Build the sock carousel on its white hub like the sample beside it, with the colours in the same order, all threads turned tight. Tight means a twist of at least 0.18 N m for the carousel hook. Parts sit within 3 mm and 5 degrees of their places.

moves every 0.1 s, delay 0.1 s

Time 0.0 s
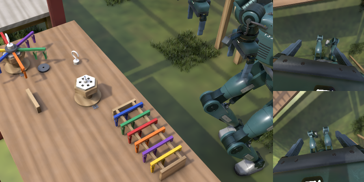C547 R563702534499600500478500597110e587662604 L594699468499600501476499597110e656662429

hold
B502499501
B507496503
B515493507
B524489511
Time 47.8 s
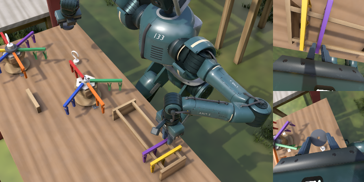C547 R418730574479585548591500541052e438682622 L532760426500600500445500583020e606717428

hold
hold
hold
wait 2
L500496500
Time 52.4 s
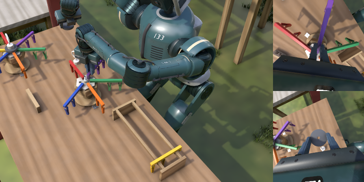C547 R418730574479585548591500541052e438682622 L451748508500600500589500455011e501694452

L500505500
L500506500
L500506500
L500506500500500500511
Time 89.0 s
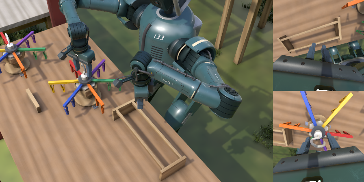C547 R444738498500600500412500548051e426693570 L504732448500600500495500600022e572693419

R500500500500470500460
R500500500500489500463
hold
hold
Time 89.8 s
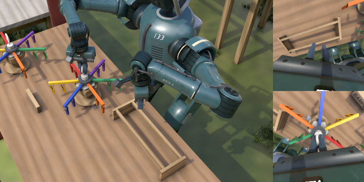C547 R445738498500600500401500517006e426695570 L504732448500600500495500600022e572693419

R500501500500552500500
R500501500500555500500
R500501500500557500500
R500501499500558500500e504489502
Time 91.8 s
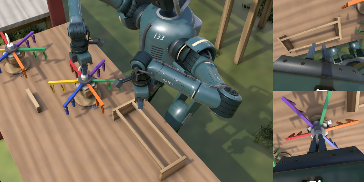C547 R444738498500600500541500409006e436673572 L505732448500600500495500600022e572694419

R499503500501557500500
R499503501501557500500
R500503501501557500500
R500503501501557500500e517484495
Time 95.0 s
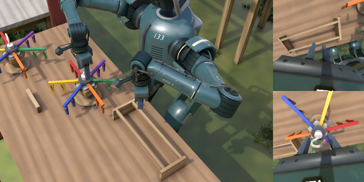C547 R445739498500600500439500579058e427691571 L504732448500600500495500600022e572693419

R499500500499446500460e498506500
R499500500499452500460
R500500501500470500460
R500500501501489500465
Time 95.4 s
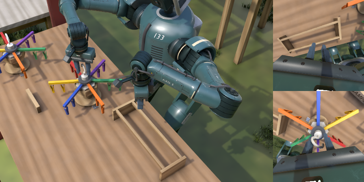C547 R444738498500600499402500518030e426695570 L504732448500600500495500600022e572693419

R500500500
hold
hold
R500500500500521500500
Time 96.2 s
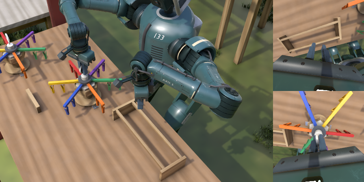C547 R445738498500600500425500567006e426694570 L504732448500600500495500600022e572693419

R500501499500557500500
R500501499500557500500
R500501499500557500500e504489501
R500501499500557500500
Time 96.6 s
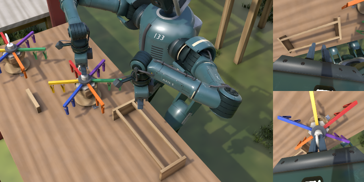C547 R445739498500600500499500600006e427690571 L504732448500600500495500600022e572693419

R500501499500557500500
R500501499500557500500
R499501499500558500500e505487501
R499501499500557500500
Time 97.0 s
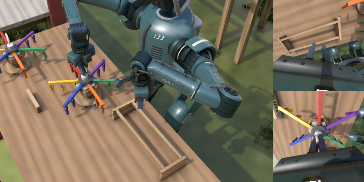C547 R445738498500600500574500567006e429685571 L504732448500600500495500600022e572694419

R499501499500557500500
R499501499500557500500
R499501499500557500500e508487500
R499501499500557500500
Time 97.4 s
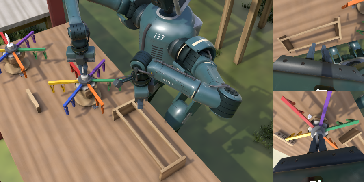C547 R444738498500600500600500490006e431680571 L504732448500600500495500600022e572693419

R499502499500557500500
R499502500500557500500e508486499
R499502500501557500500
R499502500501558500500
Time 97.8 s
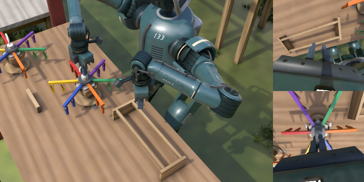C547 R444738498500600500560500420006e435674572 L504732448500600500495500600022e572693419

R499502500501558500500
R500502500501557500500e513485498
R500502501501557500500
R500503501501557500500
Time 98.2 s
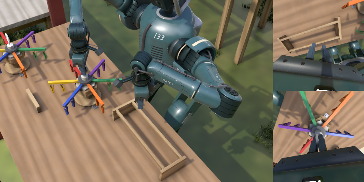C547 R444738498500600500480500402006e439668571 L504732448500600500495500600022e572693419

R500503501501557500500
R500503501501554499500
R500503501501546499540
R500503501501516499540
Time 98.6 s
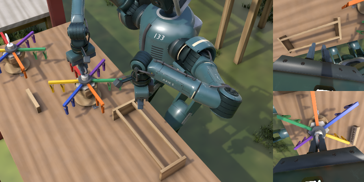C547 R444738498500600499416499446006e445662570 L505732448500600500495500600022e572693419

R500502500500482500540e496503500
R500500499500458500540
R500499500500448500500
R499500500499444499500
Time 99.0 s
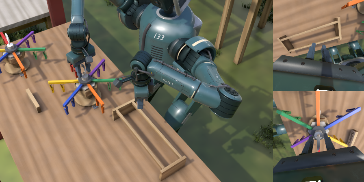C547 R444739498500600500436500423040e445663570 L504732448500600500495500600022e572693419

R500500499499443499500
R500500499500443500500
R500499499500443500500e491512501
R500499500499443500500
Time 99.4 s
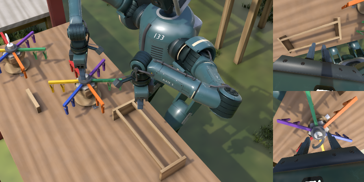C547 R444739498500600500513500401058e438670571 L504732448500600500495500600022e572693419

R500500499499443500500
R500501499499443500500
R500500499500445500460
R500500500500452500460e495509500
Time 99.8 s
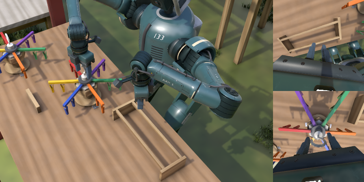C547 R444739497500600500582500443058e434676572 L504732448500600500495500600022e572693419

R500500500500462500460
R500500500500478500460
R501500500500492500460
hold
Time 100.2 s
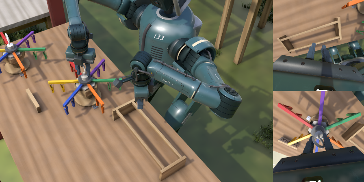C547 R444739497500600500599500486027e432679571 L504732448500600500495500600022e572694419

hold
R499500500
hold
hold
R499500500500518500497
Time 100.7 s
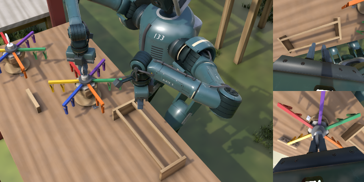C547 R444739497500600500599500486006e432679571 L504732448500600500495500600022e572694419

R499500500500537500500
R499500500500549500500
R499501500500554500500e508486500
R500501500500556500500
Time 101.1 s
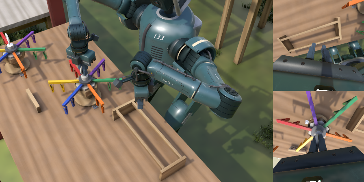C547 R444739497500600500583500445006e433677571 L504732448500600500495500600022e572694419

R500501501501556500500
R500501501501552500500
R500501501501547500500
R500501501500543500500e510488498
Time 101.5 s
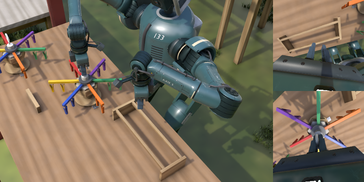C547 R444739498500600500519500402006e437671571 L504732448500600500495500600022e572693419

R500501500501541500500
R500501500501539500500
R500501500501537500500
R501502500501533500500
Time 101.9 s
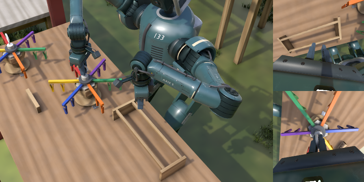C547 R444739498500600500460500408006e441666571 L504732448500600500495500600022e572693419

R501502500501528500500
R500502500501519500500
R500502500501511500500
R500502500501508499500
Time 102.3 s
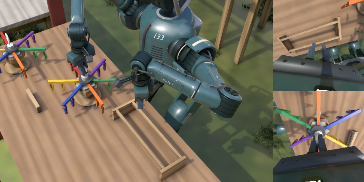C547 R444739498500600499428499431006e444663570 L504732448500600500495500600022e572693419

R500502500501507499500
R500502500501507500500
R500502500501507500500
hold
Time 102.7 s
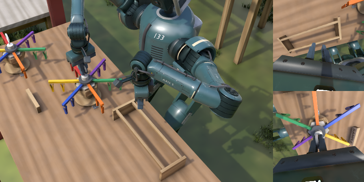C547 R444739498500600499421499438006e445662570 L504732448500600500495500600022e572693419

hold
R500500500500500500500
hold
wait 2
R500500500500500500529
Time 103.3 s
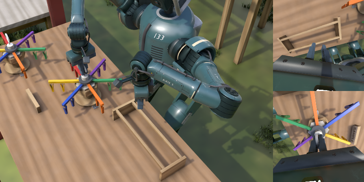C547 R444739498500600499420499441006e445662570 L504732448500600500495500600022e572693419

hold
R500501500501501499500
hold
hold
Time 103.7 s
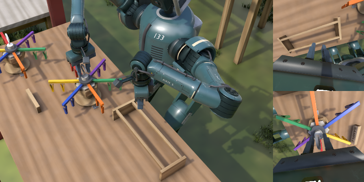C547 R444739498500600500419500441035e445662570 L504732448500600500495500600022e572693419

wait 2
R500497500
R500492500
R500478500
R500463502
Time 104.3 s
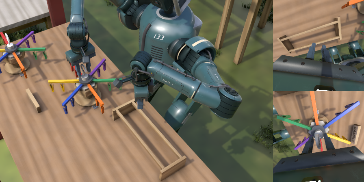C547 R444737498500600500419500441035e445662570 L504732448500600500495500600022e572693419

R502453510
R504450521
R506459534500500501500
R508472545
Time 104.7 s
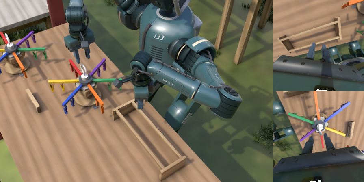C547 R445719502500600500419500441035e449657577 L504732448500600500495500600022e572693419

R508486544
R506495536e496506535
R504500522e493509522
R501501511
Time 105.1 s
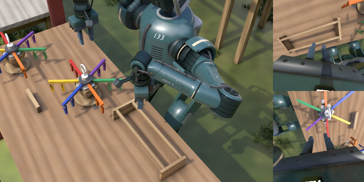C547 R448711520500600499419499441035e450656595 L504732448500600500495500600022e572693419

hold
hold
hold
hold
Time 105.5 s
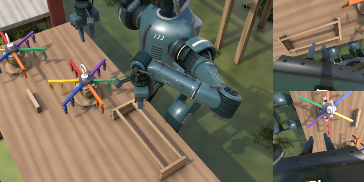C547 R449711522500600500419500441035e449657598 L504732448500600500495500600022e572694419

hold
hold
hold
hold
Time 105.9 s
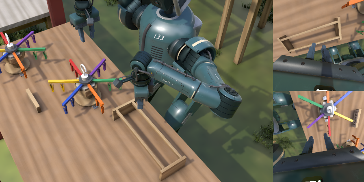C547 R449712522500600500419500441035e449657598 L504732448500600500495500600022e572694419

hold
hold
hold
hold
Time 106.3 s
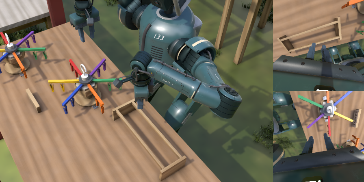C547 R449712522500600500419500441035e449657598 L504732448500600500495500600022e572694419

done
